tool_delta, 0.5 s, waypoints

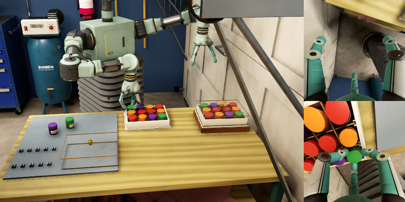R -103 709 1354, -1 100 0, -78 -1 63, 34, tips 0 -24 147, 22 13 146, -22 13 146. L 274 534 1588, 0 100 0, -62 0 -78, 142, tips 0 82 147, 71 -41 147, -71 -41 147. Base. Camera 769, 0 45 89, 100 0 0

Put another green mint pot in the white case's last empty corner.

R500500504500500500485t500506498i494495498m507496498 L500500500 B500500500
